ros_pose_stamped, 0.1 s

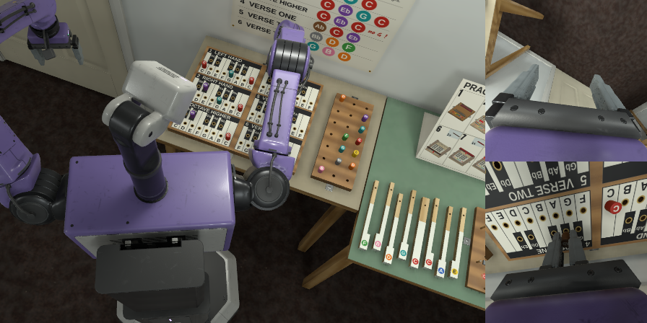R 581 -385 61, 0 0 -100, 41 91 0, 15. L 521 271 254, 0 0 -100, 0 100 0, 94. Base. Camera -269 -92 1290, 40 -11 -91, -8 -99 8
right_pose: {position: {x: 0.5813, y: -0.3846, z: 0.0606}, orientation: {x: -0.209, y: -0.978, z: 0.000, w: 0.001}}
right_gripper: {position: 0.0154}
left_pose: {position: {x: 0.5208, y: 0.2708, z: 0.2538}, orientation: {x: 0.000, y: 1.000, z: 0.000, w: 0.001}}
left_gripper: {position: 0.0940}
base: {forward: 0.0000, left: 0.0000, turn_left: 0.000}

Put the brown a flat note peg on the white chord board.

right_pose: {position: {x: 0.5806, y: -0.3840, z: 0.0554}, orientation: {x: -0.209, y: -0.978, z: 0.001, w: 0.001}}
right_gripper: {position: 0.0084}
left_pose: {position: {x: 0.5207, y: 0.2708, z: 0.2538}, orientation: {x: 0.000, y: 1.000, z: 0.000, w: 0.001}}
base: {forward: 0.0000, left: 0.0001, turn_left: 0.000}
